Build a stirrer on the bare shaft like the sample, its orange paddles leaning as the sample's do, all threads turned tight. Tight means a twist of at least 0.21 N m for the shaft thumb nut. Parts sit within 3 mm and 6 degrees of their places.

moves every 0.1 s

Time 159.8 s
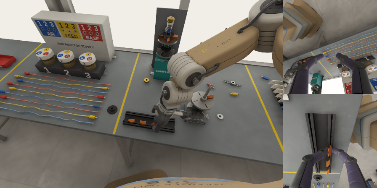C552 R512636311481598503482500402000t500493645i500510647e568536320 L403576287514597522414500552034t500525646i500475647e365509227 E486552

R501484500i500475487
R500470500501508500500t500513493i500476487
R499460501501521500500t500512494i500478489
R502453501500531500500i500479489
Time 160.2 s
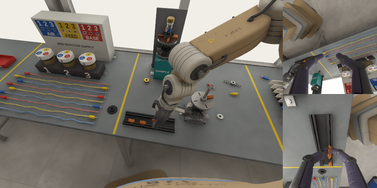C552 R511626311482598506469500405000t500494645i500508646e568529319 L403576287513597522415500552034t500525646i500475647e365509226 E486552

R510448504500537500500
R523452505500539500500e515461489
R538460507500540500500
R550473509500539500500
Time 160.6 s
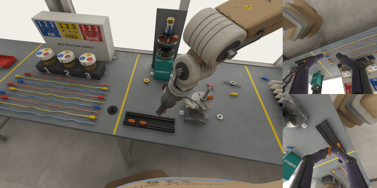C552 R520608314487598515425500434000t500494645i500508646e575514315 L404577287514597522415500552034t500525646i500475647e365509227 E486552

R557486509499538499500
R558495509499537499500
R558500509500537499500e541503486
R554503507500534499500e538505485
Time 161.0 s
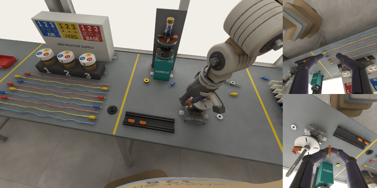C552 R540604317495598519403499476000t500494645i500508646e594513309 L403577287514597522415500552034t500525646i500475647e364509227 E486552

R545504506500528500500e531508486
R531503504500520500500
hold
R503499499
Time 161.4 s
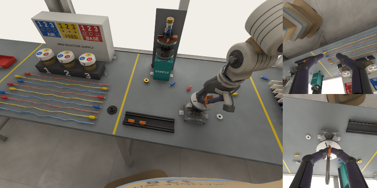C552 R557606320501598519401499512000t500494645i500508646e603516304 L403577287513597522415500552034t500525646i500475647e364509227 E486552

R500499499500500499500
hold
hold
hold
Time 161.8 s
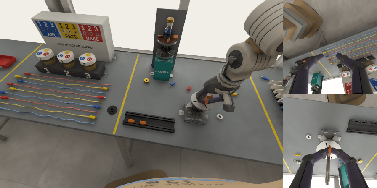C552 R557606320502598519401500512000t500494645i500508646e603515305 L403577287513597522414500552034t500525646i500475647e364509227 E486552

R505499498501491506500
R509500497501482512500
R512501497501478515500
R511502498502480514500
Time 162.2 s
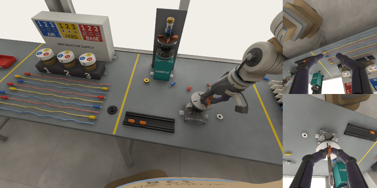C552 R559606319485597518401487492000t500494645i500508646e619523294 L403577287514597522415500552034t500525646i500475647e364509227 E486552

R507502499501487510500
hold
R499500500500499500500
hold
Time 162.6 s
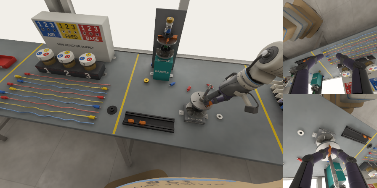C552 R560607320475595517404478481000t500494645i500508646e626529287 L403577288513597522414500552034t500525646i500475647e364509227 E486552

hold
hold
hold
hold
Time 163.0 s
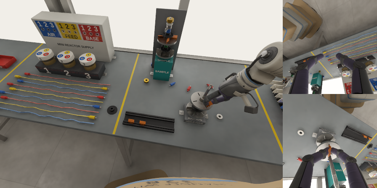C552 R561607320475595517404479481000t500494645i500508646e626529287 L403577287513597522414500552034t500525646i500475647e364509227 E486552

hold
hold
hold
R499498499
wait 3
R500501498
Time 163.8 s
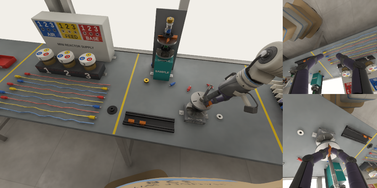C552 R560607320475595517404479481000t500494645i500508646e625529287 L403577287513597522414500552034t500525646i500475647e364509227 E486552

R500503497
R500506498
R500506498
R500504499
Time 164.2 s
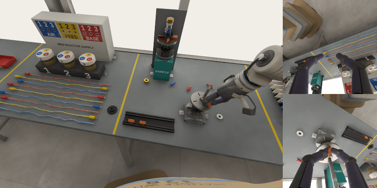C552 R560610319475595517404479481000t500494645i500508646e625530287 L403577287513597522414500552034t500525646i500475647e364509227 E486552

hold
hold
R500499498
hold
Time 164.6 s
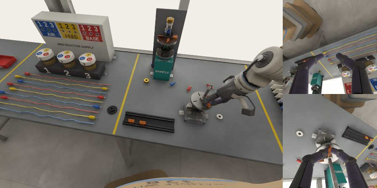C552 R560610319475595517404479481000t500494645i500508646e625530287 L403577287513597522414500552034t500525646i500475647e364509227 E486552

hold
R505499501500482500500
R510499504500464500500
R512499506500455500500e501499500
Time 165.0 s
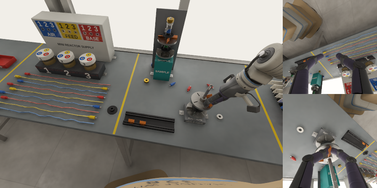C552 R562610320472595510412479458000t500494645i500508646e627532286 L403577287513597522414500552034t500525646i500475647e364509227 E486552

R510499508500455500500e493491510
R509499510500454500500
R507499510501458500500
R503499506501473500500
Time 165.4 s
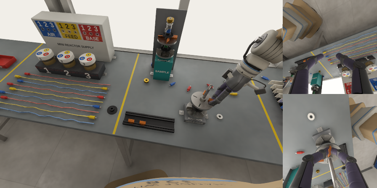C552 R566610324471595492453478414000t500494645i500508646e622528291 L403577287513597522414500552034t500525646i500475647e364509227 E486552

R501499501
hold
hold
Rt500509496i500483492
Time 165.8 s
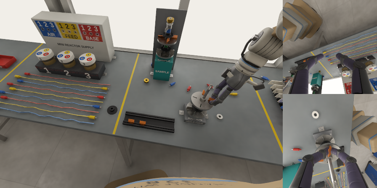C552 R566610324472595490461479410000t500494645i500508646e621527293 L403577287513597522414500552034t500525646i500475647e364509227 E486552

Rt500503499i500494498
Rt500499500i500501500
Rt500497500i500503500
Rt500495500i500504499
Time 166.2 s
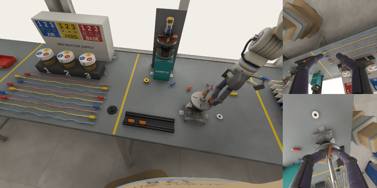C552 R566610324472595490461479410000t500493645i500510647e621527293 L403577287513597522414500552034t500525646i500475647e364509227 E486552

Rt500486501i500511500
Rt500483501
Rt500483501i500507500
Rt500486501
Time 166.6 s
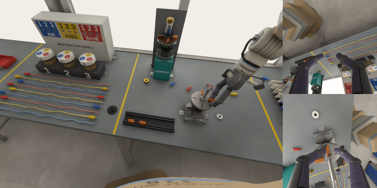C552 R566610324472595490461479410022t500481644i500520647e621527293 L403577287513597522414500552034t500525646i500475647e364509227 E486552

Rt500489502
hold
Rt500494503
hold
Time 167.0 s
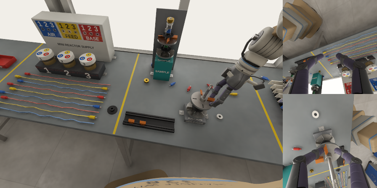C552 R566610324472595490461479410027t500476644i500520646e621527293 L403577287513597522414500552034t500525646i500475647e364509227 E486552

Rt500495503
Rt500496503
hold
Rt500496503
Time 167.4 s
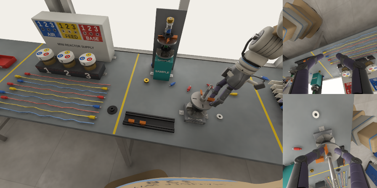C552 R566609324472595490461479410026t500478646i500520646e621527293 L403577288513597522414500552034t500525646i500475647e364509227 E486552

hold
R502501498500499499500t500496502
R507492496507499495500
R512480494514499492500
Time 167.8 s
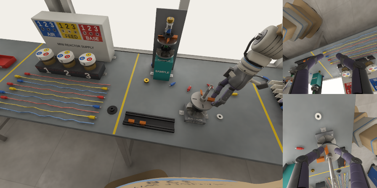C552 R568607324477597497461487409028t500475648i500520646e622527291 L403577287513597522415500552034t500525646i500475647e364509227 E486552

R510464493514497493500t500501500
R503453493509495495500t500504498
R489448495504494497500e491469500
R474450497500495499500t500503499
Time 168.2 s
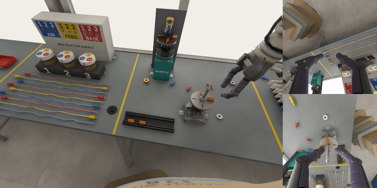C552 R567589322482598508467501406025t500478646i500520646e624521286 L403577288513597522414500552034t500525646i500475647e364509227 E486552

R458462497499495500500
R447479495499496500500t500501500
R442500493499496500500
R441516492500496501500
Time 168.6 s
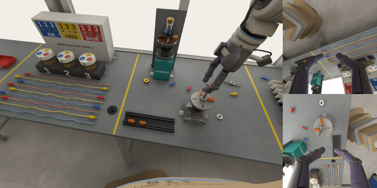C552 R549582321483598506471501404024t500479646i500520646e610508296 L403577287513597522414500552034t500525646i500475647e364509227 E486552

R443528492500496501500e453497533
R448534492500497501500e451504532
R451540492500497501500e450512531
R453544492500497502500
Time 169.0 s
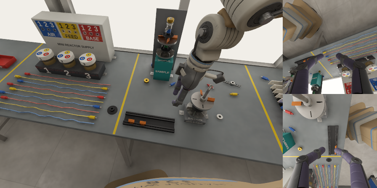C552 R524598318483598505477500403024t500479646i500520646e589509309 L403577287513597522414500552034t500525646i500475647e364509227 E486552

R456546491500497502500
R458548492
R461551492500498501500
R465550492501498501500
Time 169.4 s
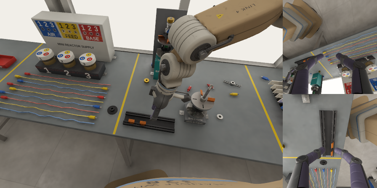C552 R507619315482598503480500402024t500479646i500520646e569521318 L403577287513597522414500552034t500525646i500475647e365509227 E486552

R471547493501498501500e462534506
R480541495501498501500
R490532497
R497523499
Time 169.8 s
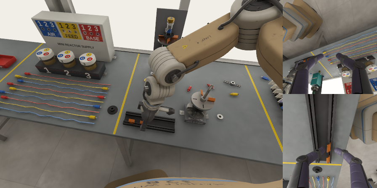C552 R499634313482598503482500402024t500479646i500520646e557534319 L404577287513597522414500552034t500525646i500475647e365509227 E486552

R501512500
hold
hold
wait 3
R502499500
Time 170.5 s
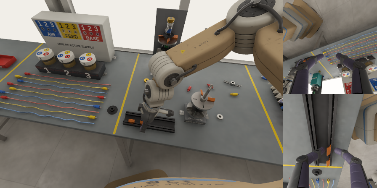C552 R499636313481598504482500402024t500479646i500520646e556536319 L403577287514597522414500552034t500525646i500475647e365509227 E486552

hold
hold
hold
Rt500506500i500496501
hold
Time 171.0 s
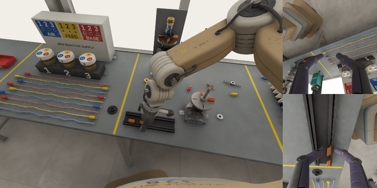C552 R499637313481598504482500402020t500482646i500519647e556536319 L403577287513597522414500552034t500525646i500475647e365509227 E486552

Ri500496500
Rt500506500i500494500
Rt500505500i500494500
Rt500506500
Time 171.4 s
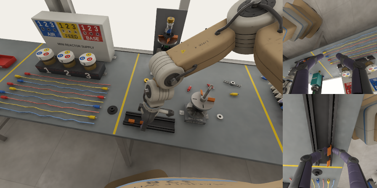C552 R499637313481598504482500402007t500489646i500513647e556536319 L403577287513597522414500552034t500525646i500475647e365509227 E486552

Rt500506500i500494500
Rt500505500i500494500
Rt500502499i500495498
Rt500507496i500487493
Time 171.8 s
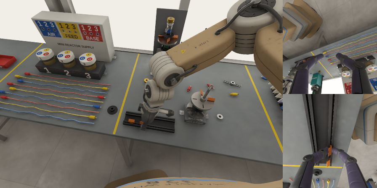C552 R499636313481598504482500402002t500493646i500511648e556536319 L403577287513597522414500552034t500525646i500475647e365509227 E486552

Rt500512493i500479489
Rt500513492i500477487
R502492500t500513493i500476487
R502482500500501500500i500476488
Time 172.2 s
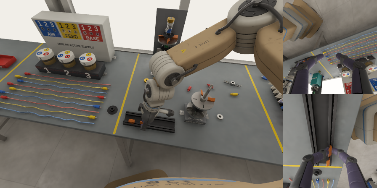C552 R500635313481598503482500402000t500496644i500510646e557536319 L404577287514597522414500552034t500525646i500475647e365509227 E486552

R504468500501510500500
R507457500500523500500i500478489
R516451501500534500500e513467496
R529450502500538500500e521463493
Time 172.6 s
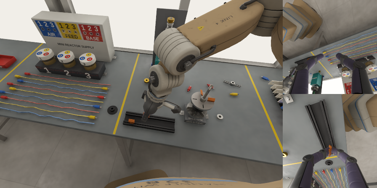C552 R503620314483598509455500411000t500496644i500509646e561525318 L404577287514597522415500552034t500525646i500475647e365509227 E486552

R541456503500539500500e531466492
R551466504500539500500e539474491
R559477505499539500500e544483489
R563487506499538499500
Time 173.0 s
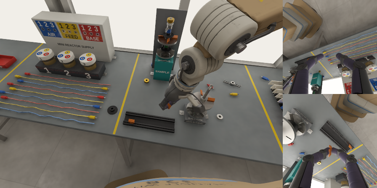C552 R526605316490598517411499454000t500496644i500509646e576514315 L403577287514597522415500552034t500525646i500475647e365509227 E486552

R564494506499537499500
R563499506500536499500e544496484
R559502505500534499500e540496482
R550502504500529499500e534501484
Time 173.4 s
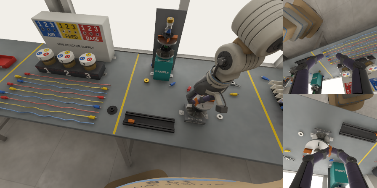C552 R550605319500598519400499503000t500496644i500509646e596512308 L403577287514597522415500552034t500525646i500475647e364509227 E486552

R534502501500519499500e523505490
R516501500500508499500
hold
hold
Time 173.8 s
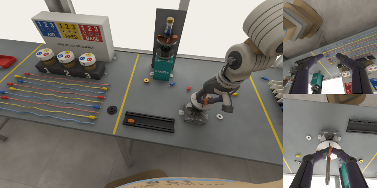C552 R557606320503598519401500514000t500496644i500509646e602514305 L403577287513597522414500552034t500525646i500475647e364509227 E486552

hold
R500499499500500500500
hold
R502500498501501507500
R506502497503502518500
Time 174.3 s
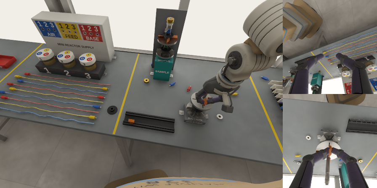C552 R557606320500598519401497515000t500496644i500509646e605515304 L403577287514597522414500552034t500525646i500475647e365509227 E486552

R508503497504502520500
R506502498503501512500
R501501499501500504500
hold
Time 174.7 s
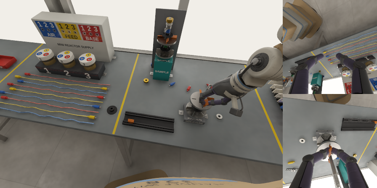C552 R558607320482596523404478516000t500496644i500509646e619524293 L403577288513597522415500552034t500525646i500475647e364509227 E486552

hold
hold
hold
R501499499
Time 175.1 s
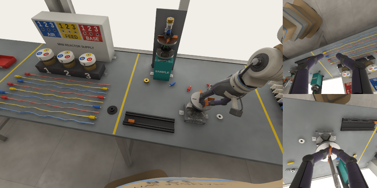C552 R558608319482596523404478516000t500496644i500509646e620525293 L403577287513597522415500552034t500525646i500475647e364509227 E486552

hold
hold
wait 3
R499498498
hold
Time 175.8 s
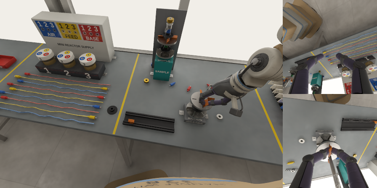C552 R558608319482596523404478516000t500496644i500509646e620525293 L403577287513597522414500552034t500525646i500475647e364509227 E486552

hold
hold
R500501499
R500504498
R500506498
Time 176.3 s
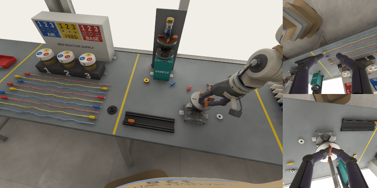C552 R557608319482596523404478516000t500496644i500509646e620525294 L403577287513597522414500552034t500525646i500475647e364509227 E486552

R500506499
hold
hold
hold
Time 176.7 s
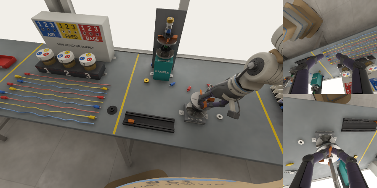C552 R557610319482596523404478516000t500496644i500509646e619526294 L403577287513597522414500552034t500525646i500475647e364509227 E486552

R505499499500482500500
R511499500500463500500
R514499502500453500500
R514499505500451500500e508505491
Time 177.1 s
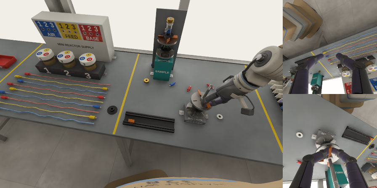C552 R561610319474596513406478475000t500496644i500509646e625530287 L403577287513597522415500552034t500525646i500475647e364509227 E486552

R512499507500451500500e498499503
R510498509501452500500e492496511
R507499510501452500500
R505499510501456500500
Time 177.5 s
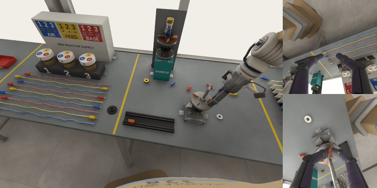C552 R565610322471596496437478426000t500496644i500509646e623529291 L403577287513597522414500552034t500525646i500475647e364509227 E486552

R503498506500472499500
hold
R500499499501498500500
hold
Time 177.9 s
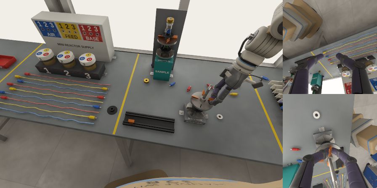C552 R566610324474596487464478409000t500496644i500509646e619527295 L403577287513597522414500552034t500525646i500475647e364509227 E486552

hold
Rt500509496i500484492
Rt500503499i500494498
Rt500499500i500501500
